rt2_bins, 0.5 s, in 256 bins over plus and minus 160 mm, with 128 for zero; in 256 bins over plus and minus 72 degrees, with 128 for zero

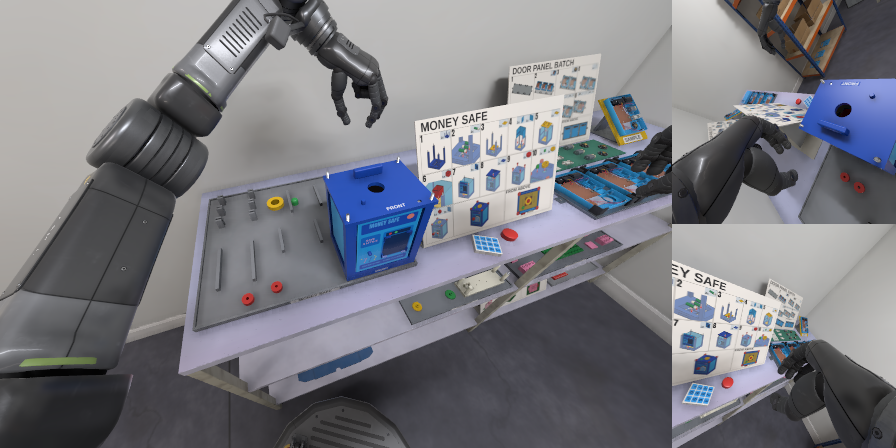R 498 -353 274, 25 -8 -97, 91 -33 26, 30, tips 15 24 124, 21 69 126, 4 69 125, -12 70 122, -28 72 109. L 625 71 283, 17 -5 -98, 3 100 -5, 32, tips 15 -23 125, 24 -70 125, 6 -70 125, -10 -40 66, -22 -39 59. Base. Head 12 38. Camera 155 16 472, 67 16 -73, 20 -98 -3

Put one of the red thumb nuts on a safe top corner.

0 128 128 128 128 128 128 175 128 128 128 128 128 128 128 128 128 128 128 128 128 128 128 135 130 53 132 125 106 171 128 128 128 128 128 128 128 128 128 128 128 128 128 128 128 128 128 128 128 128
